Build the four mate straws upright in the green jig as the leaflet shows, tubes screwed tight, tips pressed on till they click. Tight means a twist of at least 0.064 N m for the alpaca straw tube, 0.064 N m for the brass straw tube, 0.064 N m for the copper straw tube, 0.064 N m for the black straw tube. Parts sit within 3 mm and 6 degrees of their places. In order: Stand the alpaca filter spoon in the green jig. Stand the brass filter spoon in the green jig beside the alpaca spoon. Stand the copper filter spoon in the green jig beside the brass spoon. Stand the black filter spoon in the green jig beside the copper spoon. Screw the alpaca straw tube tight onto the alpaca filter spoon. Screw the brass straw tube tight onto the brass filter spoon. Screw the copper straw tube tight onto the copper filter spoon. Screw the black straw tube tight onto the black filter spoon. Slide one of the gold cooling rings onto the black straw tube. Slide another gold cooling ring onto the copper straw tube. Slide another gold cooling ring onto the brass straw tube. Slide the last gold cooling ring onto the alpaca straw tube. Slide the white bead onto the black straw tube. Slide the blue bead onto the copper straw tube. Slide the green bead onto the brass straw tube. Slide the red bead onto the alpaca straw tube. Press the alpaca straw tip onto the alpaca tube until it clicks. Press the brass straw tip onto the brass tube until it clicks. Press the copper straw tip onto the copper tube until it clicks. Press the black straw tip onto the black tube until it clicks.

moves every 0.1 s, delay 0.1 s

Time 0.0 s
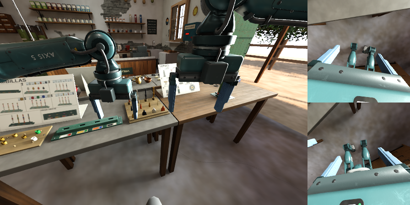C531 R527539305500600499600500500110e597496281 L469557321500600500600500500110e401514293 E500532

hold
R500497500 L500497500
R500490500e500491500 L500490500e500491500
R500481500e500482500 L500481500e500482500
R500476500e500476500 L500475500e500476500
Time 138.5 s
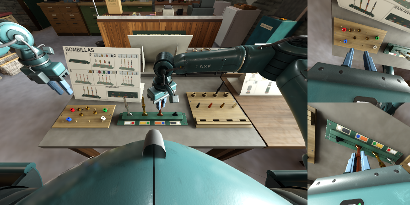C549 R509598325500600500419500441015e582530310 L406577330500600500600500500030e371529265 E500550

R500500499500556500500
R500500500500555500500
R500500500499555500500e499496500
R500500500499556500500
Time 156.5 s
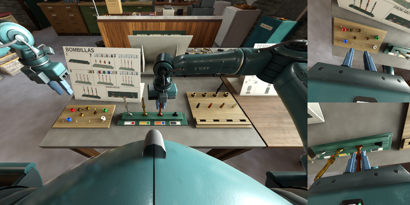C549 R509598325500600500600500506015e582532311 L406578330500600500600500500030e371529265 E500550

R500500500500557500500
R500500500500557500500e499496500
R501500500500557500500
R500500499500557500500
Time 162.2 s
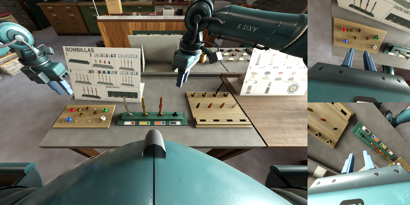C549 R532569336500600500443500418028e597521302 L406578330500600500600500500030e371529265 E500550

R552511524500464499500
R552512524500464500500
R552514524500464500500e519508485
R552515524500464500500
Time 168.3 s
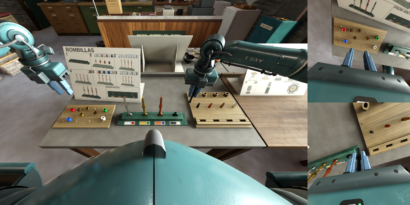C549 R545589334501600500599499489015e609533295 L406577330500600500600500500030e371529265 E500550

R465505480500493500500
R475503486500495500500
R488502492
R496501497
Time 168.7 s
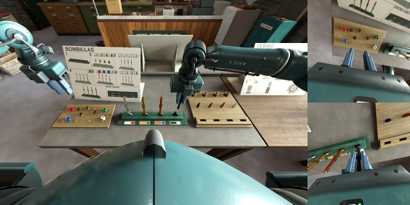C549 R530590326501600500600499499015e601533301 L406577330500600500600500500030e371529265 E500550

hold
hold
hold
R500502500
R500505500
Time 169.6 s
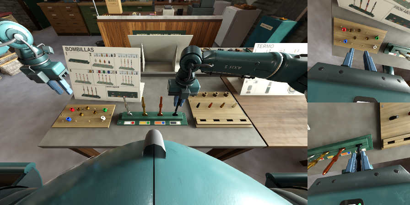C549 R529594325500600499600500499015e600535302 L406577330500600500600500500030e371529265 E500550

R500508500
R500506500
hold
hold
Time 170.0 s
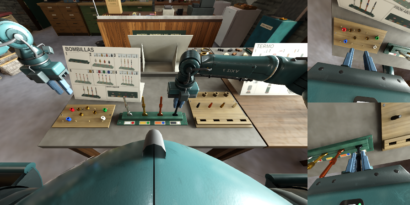C549 R529596325500600500600500499015e600536302 L406577330500600500600500500030e371529265 E500550

R500501500500517500500
R500501500500535500500
R500501500500548501500
R500501500500554501500
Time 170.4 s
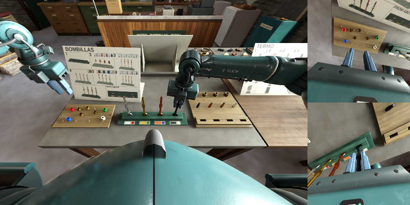C549 R529596325500600500597499476015e600536302 L406577330500600500600500500030e371529265 E500550

R500501500500557500500
R500501500500558500500e500500500
R500501500500558500500
R500501500500558501500
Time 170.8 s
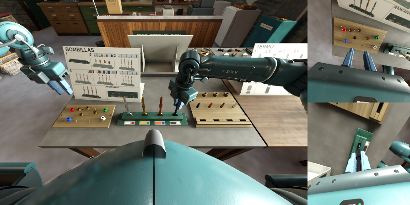C549 R529597325500600499543499410015e600538302 L406578330500600500600500500030e371529265 E500550

R500501500500557500500
R500501500500558500500e501498500
R500501500500558500500
R500501500500558500500
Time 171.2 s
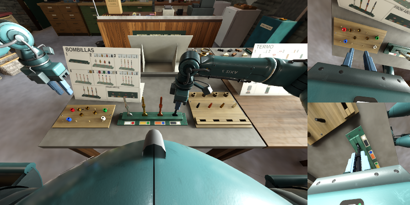C549 R529597325500600499463499407015e600537302 L406577330500600500600500500030e371528265 E500550

R500501500500557500500
R500501500500557500500
R500501500500557500500
R500501500500557500500
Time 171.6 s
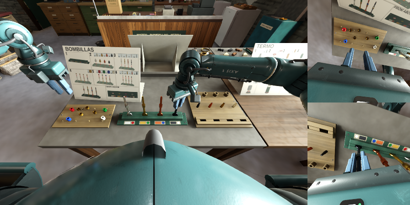C549 R529596325500600499407500464015e600538302 L406577330500600500600500500030e371529265 E500550

R500501500500558500500
R500501500500557500500
R500501500500557500500e500498500
R500501500500557500500
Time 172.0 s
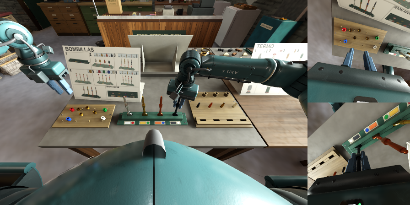C549 R529596325500600499410500543015e600539302 L406577330500600500600500500030e371529265 E500550

R500501500500557500500
R500501500500557500500
R500501500500552500500
R500501500500544500500
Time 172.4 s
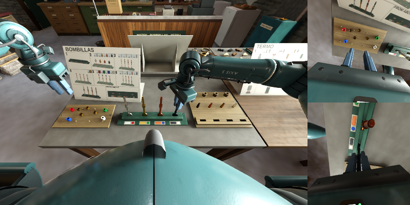C549 R529597325500600499469500595015e600539302 L406577330500600500600500500030e371529265 E500550

R500501500500526500500
R500501500499510500500
hold
R500501500500500500500
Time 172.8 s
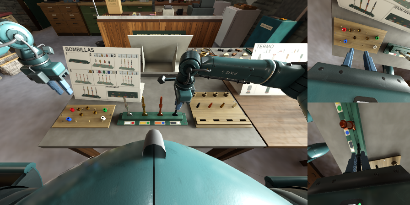C549 R529597325500600499501501600015e600540302 L406577330500600500600500500030e371529265 E500550

hold
hold
R501501500500483500513
R501501500500465500500
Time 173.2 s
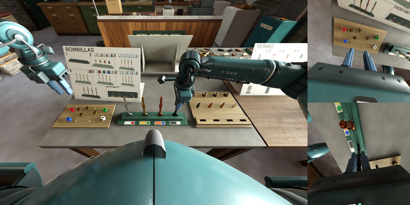C549 R529597325500600499501501600015e600540302 L406577330500600500600500500030e371529265 E500550

R500501500500453500500
R500500500500448500500e498494501
R500499500500445500500
R500499500500444500500
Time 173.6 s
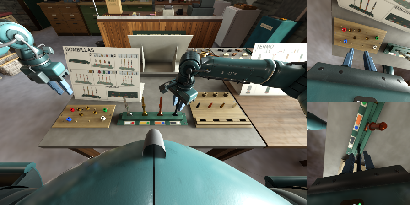C549 R529598325500600499437501578028e600540302 L406577330500600500600500500030e371529265 E500550

R500500500500444500500
R500500500500445500500
R500500500500445500500
R500500500500444500500
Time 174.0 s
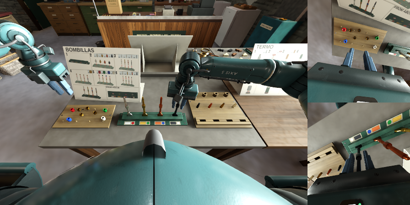C549 R529598325500600499402500519028e600539302 L406578330500600500600500500030e371529265 E500550

R500500500500444500500
R500500500501444500500
R500500500500444500500e501495500
R500500500500445500500
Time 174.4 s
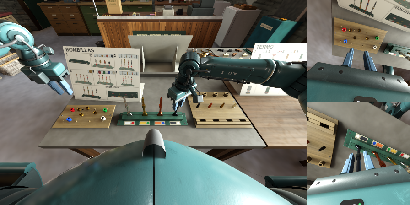C549 R529598325500600499424500435028e600539302 L406578330500600500600500500030e371529265 E500550

R500500500500445500500
R500500500500444500500
R500500500500444500500
R500500500500445500500
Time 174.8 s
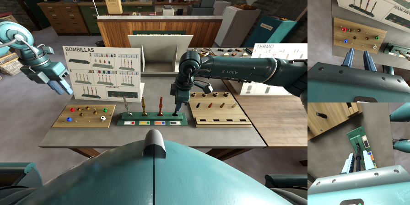C549 R529597325500600499493499400028e600538302 L406577330500600500600500500030e371529265 E500550

R500500500500445500500
R500500500500445500500e500497500
R500500500500445500500
R500500500500445500500
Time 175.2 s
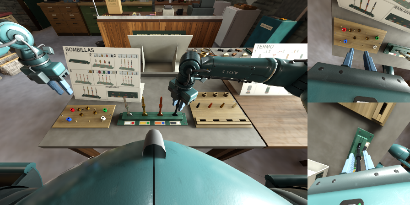C549 R529598325500600499566500425028e600538302 L406577330500600500600500500030e371529265 E500550

R500500500500444500500
R500500500500444500500
R500500500500444500500
R500500500500444500500
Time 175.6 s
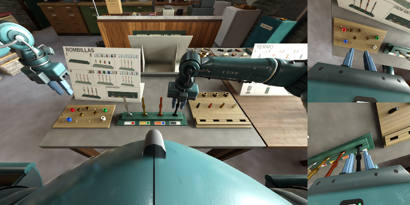C549 R529598325500600499600500495028e600538302 L406578330500600500600500500030e371529265 E500550

R500500500500445500500e501496500
R500500500500445500500
R501500500500450499500
R501500500500460499482
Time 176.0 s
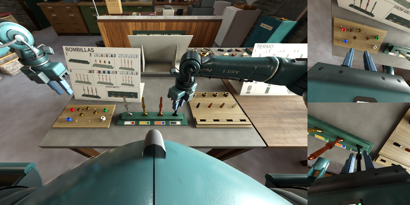C549 R529597325499600499575501567028e600537302 L406577330500600500600500500030e371529265 E500550

R500500500500491500500
R500500500500523500500
R500500500500544500500
R500500500500552500500
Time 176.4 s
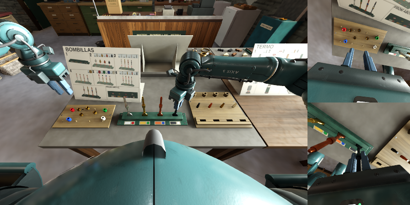C549 R529597325500600499574501567015e600537302 L406577330500600500600500500030e371529265 E500550

R500500500500555500493e501497500
R500500500500556500500
R500500500500556500500
R500500500500555500500
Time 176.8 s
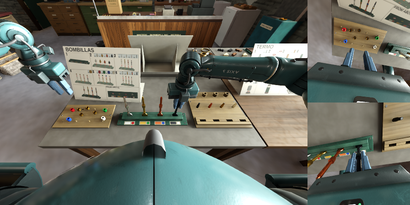C549 R529597325500600499600500495015e600537302 L406577330500600500600500500030e371529265 E500550

R500500500500555500500
R501500500500556500500
R501500500500556500500
R501500500500555499500
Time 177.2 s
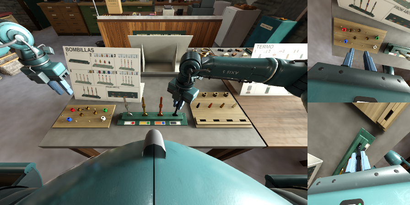C549 R529597325499600499566500425015e600538302 L406577330500600500600500500030e371529265 E500550

R500500500500556499500e499498501
R500500500500555500500
R500500500500556500500
R500500500500556500500
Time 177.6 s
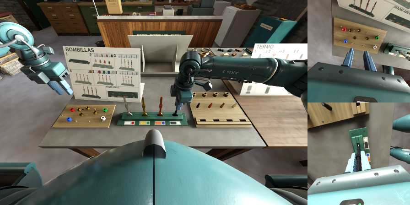C549 R529597325500600500493499400015e600538302 L406577330500600500600500500030e371529265 E500550

R500500499500556500500
R500500499500555500500e500500500
R500500499499555500500
R500500500499555500500
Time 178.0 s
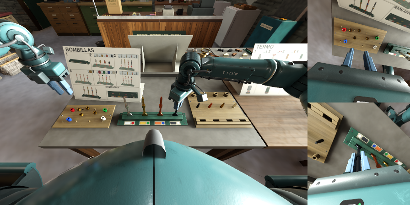C549 R529598325500600500424500435015e600539302 L406578330500600500600500500030e371529265 E500550

R500500499499556500500
R500500499499556500500e501498500
R500500499499556500500
R500500499499556500500
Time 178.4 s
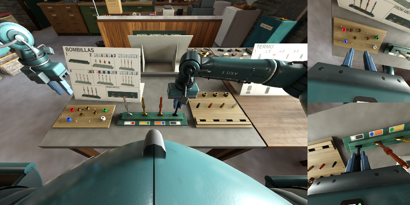C549 R529597325500600500400500509015e600538302 L406577330500600500600500500030e371529265 E500550

R500500499500555500500
R500500500500556500500
R500500500499556500500
R500500500499555500500
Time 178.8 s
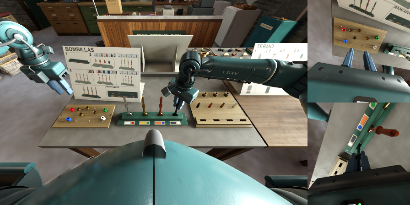C549 R529597325500600500437500577015e600539302 L406577330500600500600500500030e371529265 E500550

R500500499500550500500
R500500499500542500500
R500500500500526500500
R500500500499510500500
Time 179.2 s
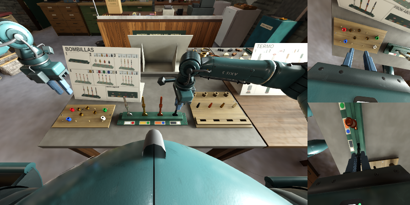C549 R529597325500600500497500600015e600540302 L406577330500600500600500500030e371529265 E500550

hold
hold
R500500499500483500513e500496500
R500500499500466500500
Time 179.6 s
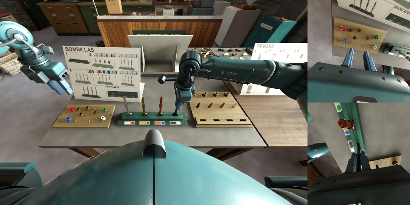C549 R529597325500600499499501600015e600540302 L406577330500600500600500500030e371529265 E500550

R500500500500454500500
R500501500500448500500
R500500500500444500500
R500500500500444500500
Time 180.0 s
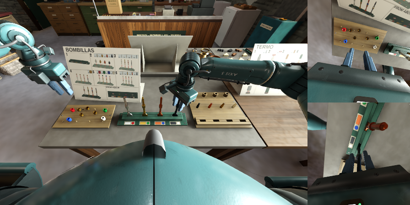C549 R529598325500600499437500577028e600540302 L406578330500600500600500500030e371529265 E500550

R500500500500445500500
R500500500500445500500e498497501
R500500500500445500500
R500500501500444500500
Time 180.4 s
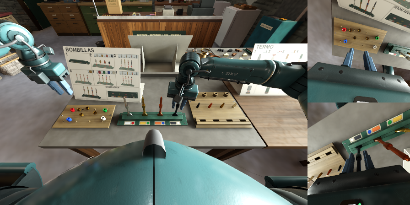C549 R529598325500600499400500510028e600539302 L406578330500600500600500500030e371529265 E500550

R500499501500444500500
R500500500500444500500
R500500500500445500500e501495500
R500500500500445500500
